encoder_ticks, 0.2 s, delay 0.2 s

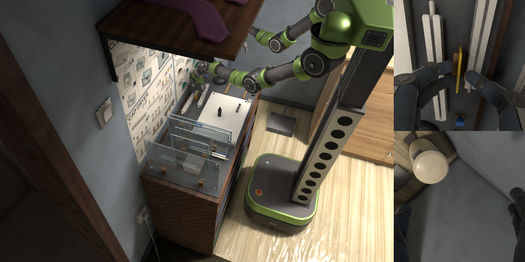R joints 27 29 66 -19 -112 7, 560 -566 918, 16 -51 -84, 82 -40 41, 126, tips 0 -75 146, 12 74 147, -12 74 147. L joints -27 38 42 -24 -46 -142, 682 -52 862, 0 0 -100, 100 0 0, 16, tips 0 17 145, 12 -16 146, -12 -16 147. Torso joints 709. Base. Camera 185 1222 2105, 23 -60 -76, -93 -36 0
2359,2381,2801,1831,771,2123,126,0,-75,146,12,74,147,-12,74,147,1739,2485,2527,1778,1522,437,16,0,17,145,12,-16,146,-12,-16,147,709,0,0,2048

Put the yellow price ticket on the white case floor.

2359,2381,2801,1831,771,2123,126,0,-75,146,12,74,147,-12,74,147,1739,2491,2499,1768,1543,450,15,0,15,145,12,-14,147,-12,-13,147,709,0,0,2048
